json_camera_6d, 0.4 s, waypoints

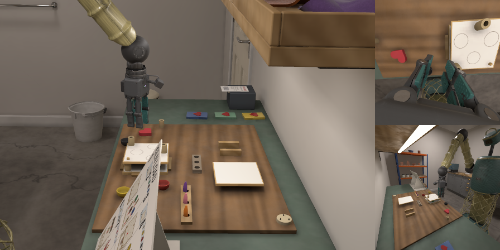R -160 -17 1457, -1 92 38, -32 36 -88, 32. Base. Camera 660, 2 -93 -38
{"arm": {"position": [-0.160, -0.017, 1.457], "rotation": [0.946, 0.129, -0.298, -0.325, 0.358, -0.875], "gripper": 0.032}, "base": [0.000, 0.000, 0.000]}

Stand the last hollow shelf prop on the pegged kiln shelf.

{"arm": {"position": [-0.118, -0.045, 1.597], "rotation": [0.946, 0.131, -0.297, -0.325, 0.358, -0.876], "gripper": 0.032}, "base": [0.000, 0.000, 0.000]}
